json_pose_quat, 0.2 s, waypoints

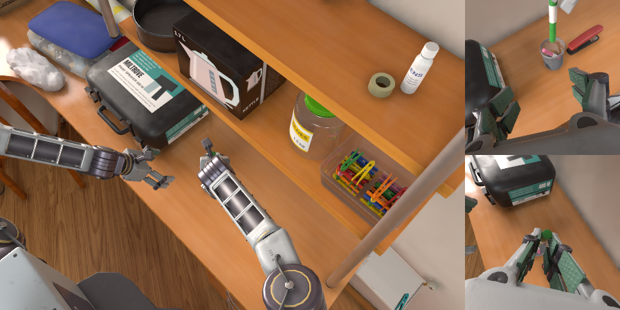R 591 276 983, 35 48 -80, 76 -65 -6, 16. L 471 394 933, 60 -16 -78, -26 -97 0, 97. Camera 224 -195 2095, 33 35 -87, 72 -70 -1
{"right": {"position": [0.591, 0.276, 0.983], "rotation": [0.157, -0.868, -0.387, -0.271], "gripper": 0.016}, "left": {"position": [0.471, 0.394, 0.933], "rotation": [0.042, 0.936, -0.124, 0.328], "gripper": 0.097}}

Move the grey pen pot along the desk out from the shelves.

{"right": {"position": [0.581, 0.275, 0.958], "rotation": [0.178, -0.875, -0.362, -0.266], "gripper": 0.009}, "left": {"position": [0.470, 0.395, 0.933]}}
